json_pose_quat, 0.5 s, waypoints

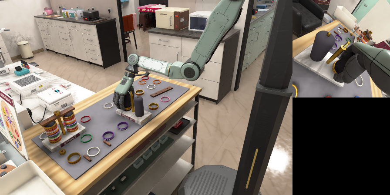R 584 142 65, 1 -1 -100, 15 99 -1, 57, tips 20 17 149, 27 94 150, 5 93 150, -16 87 145. Base. Camera -92 942 723, 48 -71 -51, -85 -52 -7
{"arm": {"position": [0.584, 0.142, 0.065], "rotation": [0.003, 0.077, 0.997, -0.004], "gripper": 0.057, "thumb": [0.020, 0.017, 0.149], "index": [0.027, 0.094, 0.150], "middle": [0.005, 0.093, 0.150], "ring": [-0.016, 0.087, 0.145]}, "base": [0.000, 0.000, 0.000]}

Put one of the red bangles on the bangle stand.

{"arm": {"position": [0.585, 0.132, 0.200], "rotation": [0.000, 0.142, 0.990, -0.002], "gripper": 0.077, "thumb": [0.020, 0.008, 0.149], "index": [0.027, 0.104, 0.150], "middle": [0.005, 0.104, 0.150], "ring": [-0.016, 0.104, 0.146]}}
